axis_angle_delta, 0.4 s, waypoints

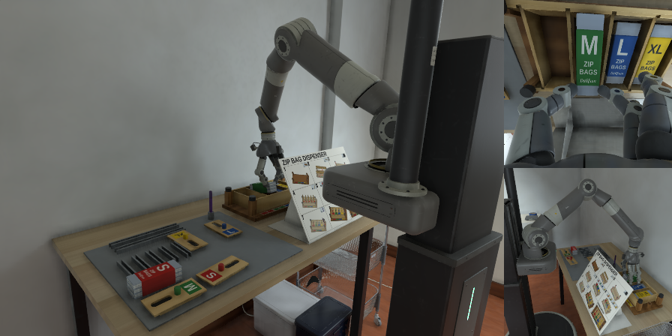R 627 -30 126, -8 -5 -100, 16 -99 3, 35, tips 0 -31 175, 30 96 176, 0 28 177, -30 95 176. Base. Camera -404 749 493, 81 -54 -24, -55 -84 2

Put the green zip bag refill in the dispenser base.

position: 0.0 0.0 -2.8; rotation: 0.07 -1.00 -0.01 0.3; gripper: 2.0; thumb: 0.0 2.2 -0.8; index: 0.0 0.0 0.0; middle: 0.0 -3.2 -1.3; ring: 0.0 0.0 0.0
base: 0.0 0.0 0.0
